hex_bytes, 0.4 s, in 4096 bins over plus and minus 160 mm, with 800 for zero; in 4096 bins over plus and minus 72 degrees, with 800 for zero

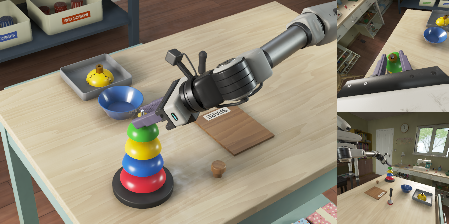R -36 681 868, -75 60 26, 32 0 95, 34. Base. Camera 883, 1 61 79, 100 -2 0

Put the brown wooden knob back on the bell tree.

8078017CB7FD7F4800739800800800
